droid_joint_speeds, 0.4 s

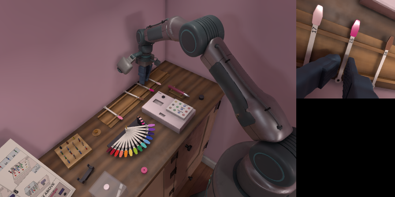R joints 16 56 64 13 65 -28, 706 -140 49, -1 22 -97, -9 97 22, 11. Torso joints 217. Camera 112 413 768, 49 -48 -73, -74 -67 -6

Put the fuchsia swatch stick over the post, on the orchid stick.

[-0.04, 0.01, 0.07, 0.02, -0.08, 0.03, 0.88, 0.000]
